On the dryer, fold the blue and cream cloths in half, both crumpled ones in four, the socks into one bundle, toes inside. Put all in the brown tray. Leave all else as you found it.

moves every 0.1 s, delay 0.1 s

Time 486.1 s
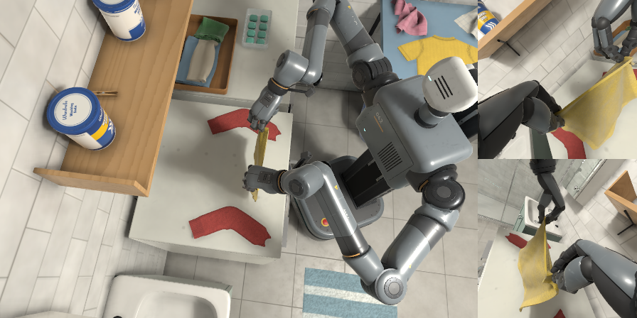C570 R519742367495600494432492427000t517545621i524557624m506557625r487551621e575711469 L513742320492600503595509469000t516462624i524450625m506450625r487453621e595731246

hold
hold
hold
hold
hold
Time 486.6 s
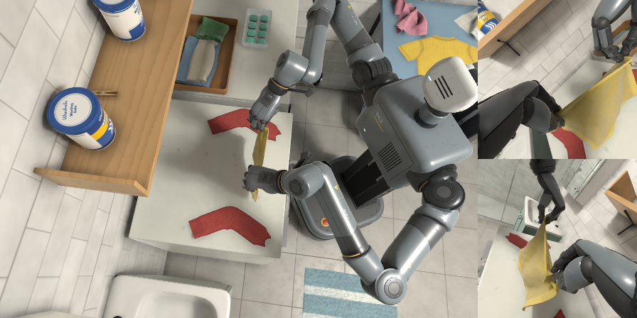C570 R519742367495600494432492427000t517545621i524557624m506557625r487551621e575711469 L513742320492600503595509469000t516462624i524450625m506450625r487453621e595731246

hold
R500509499e505490500 L500506500
R499518499e510478498 L499510500
R498522498e509477497 L498512500
R497521498e504483495 L497513500
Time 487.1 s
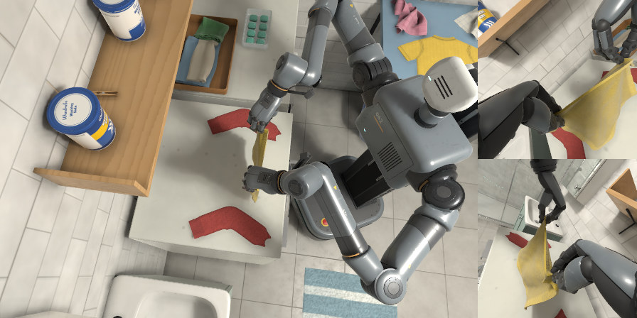C570 R519746367495600494432492427000t517545621i524557624m506557625r487551621e578707469 L512744320492600503595509469000t516462624i524450625m506450625r487453621e595732246

R496520498e501487496 L496513500
R495520499e499487495 L495513500
R495518499 L495513500
R495518500 L495513500
R491515500 L492513501
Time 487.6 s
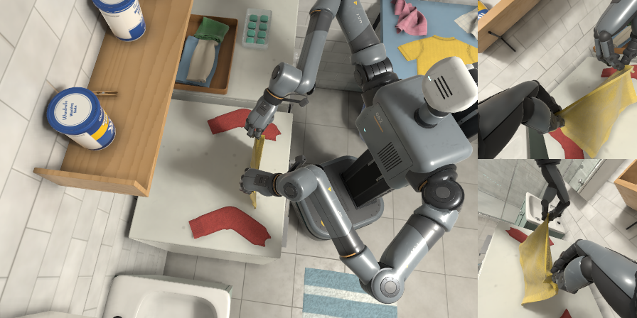C570 R517756366495600494432492427000t517545621i524557624m506557625r487551621e578698466 L510751320492600503595509469000t516462624i524450625m506450625r487453621e595735246

R488514500 L488514501
R484514501 L484514502
R481513502 L481514502
R479513503 L480514502
R479513503 L480515503
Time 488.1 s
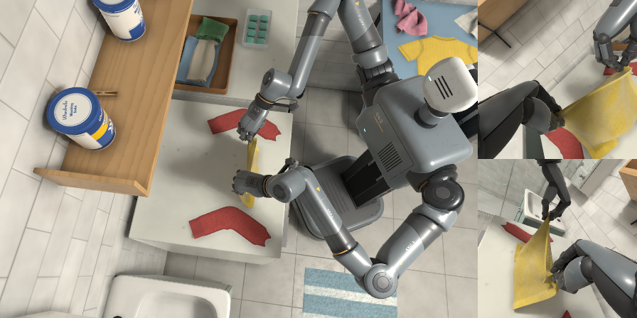C570 R510763367495600494432492427000t517545621i524557624m506557625r487551621e576687458 L503758321492600503595509469000t516462624i524450625m506450625r487453621e592738249

R480514503 L480516503
R481516503 L480517503
R480518502 L479518503
R480518502 L477518502499500501500
R479519503e484509491 L477520502
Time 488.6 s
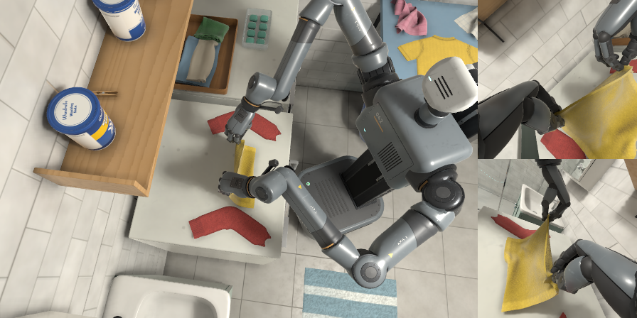C570 R499771368495600494432492427000t517545621i524557624m506557625r487551621e570683448 L492766323492600503595509469000t516462624i524450625m506450625r487453621e587741256

R479519503e484514495 L478521503
R480519503e485513494 L479520503
R482518502500499501500e487509491 L480518503
R485516502e489506490 L483516502
R487512501e491504490 L486513501
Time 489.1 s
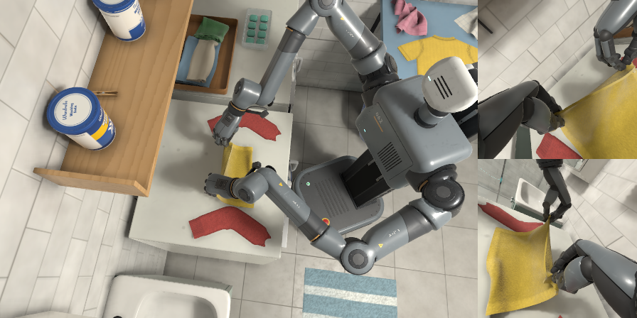C570 R488781370495600494432492427000t517545621i524557624m506557625r487551621e561687442 L480776325492600503595509469000t516462624i524450625m506450625r487453621e581743264

R491509501e494502493 L490509501
R495506501e496501496 L494506501
R498503501e499501499 L497503501
hold
L501501499
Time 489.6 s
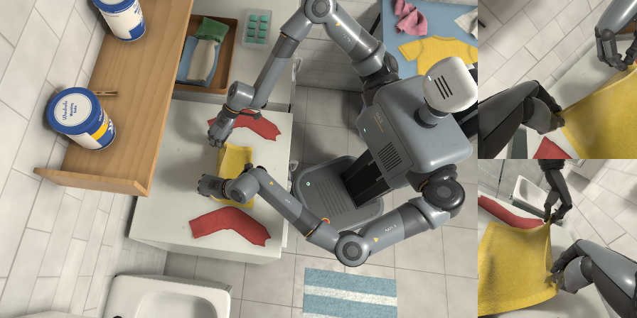C570 R483785370494600494432492427000t517545621i524557624m506557625r487551621e558689439 L475781325491600503595509469000t516462624i524450625m506450625r487453621e579743269

hold
R500501500
L500501500
R499501500 L499501500
R491502502e497495489 L492502502
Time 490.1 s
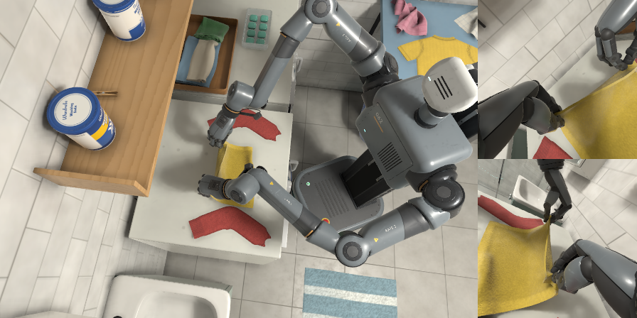C570 R483785371494600494432492427000t517545621i524557624m506557625r487551621e558689439 L475781325491600503595509469000t516462624i524450625m506450625r487453621e579744269

R483503502e493503492 L484502503
R479505502e492516503 L480503503
R478506505500501500500e492519504 L479503504
R478504506e493511496 L481503504
R482502505e493503489 L483502503
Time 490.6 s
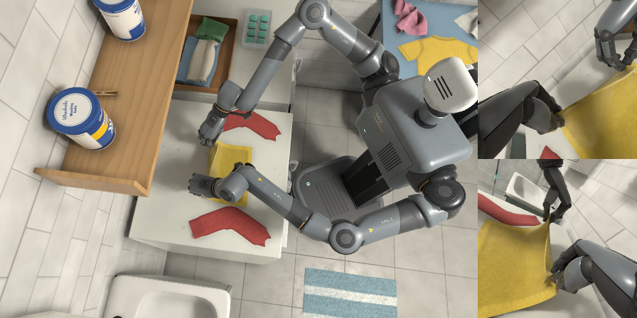C570 R474787372495600494432492427000t517545621i524557624m506557625r487551621e554693437 L466782327492600503595509469000t516462624i524450625m506450625r487453621e575741277

R488501502500500501500e495499489 L485502501
L488502501
L492501501
L496501501
hold
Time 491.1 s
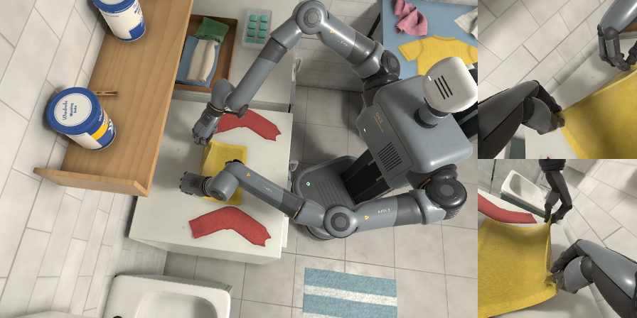C570 R469787373494600494432492427000t517545621i524557624m506557625r487551621e552694433 L459782328492600503595509469000t516462624i524450625m506451625r487453621e571738288

hold
hold
R500501500
hold
hold
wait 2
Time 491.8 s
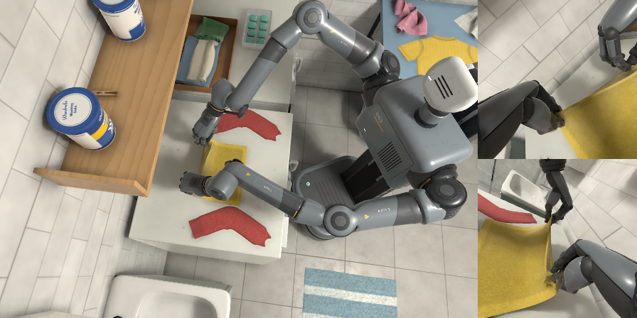C570 R469787373494600494432492427000t517545621i524557624m506557625r487551621e552694433 L459782328491600503595509469000t516462624i524450625m506451625r487453621e571738288

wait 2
R506498500 L509498499
R512494499 L517495498
R515493498 L521494497
R515495497 L520495497
R514497498e507489500 L519498497
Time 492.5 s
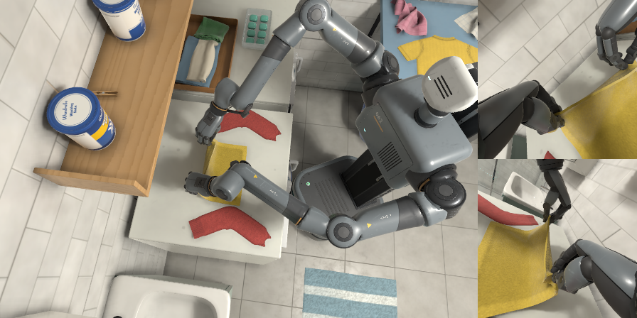C570 R473785373494600494432491427000t517545621i524557624m506557625r487551621e554690433 L465780327491600503595509469000t516462624i524450625m506451625r487453621e574740280

R513499499e507492502 L517500498e509502479
R513501498501500499500e506493502 L517502498501499502500
R514502497e505494502 L518503498502498504500
R515503497501499499500e504496504 L519505497502499505500
R516505497501499498500e504501509 L518506497502499506500
